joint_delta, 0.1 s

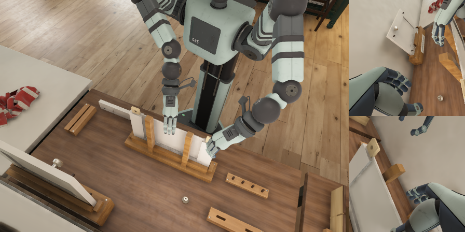R joints 127 -4 56 101 33 11 -20, 480 124 286, 8 5 -100, 78 61 10, 81, tips 13 -8 104, 18 87 105, 3 87 105, -11 86 102. L joints 153 11 -34 103 -44 -22 -38, 503 331 368, -1 -1 -100, -87 50 0, 35, tips 13 -16 104, 17 -63 105, 3 -63 106, -10 -63 102. Torso joints 816. Base. Camera 865 418 1007, -47 -35 -81, -64 77 4

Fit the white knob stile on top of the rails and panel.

R504505501510501503503497t500505501i500496501m500495500r500496500 L500500500500500500500499t500500500i500500500m500500500r500500500 B500500500
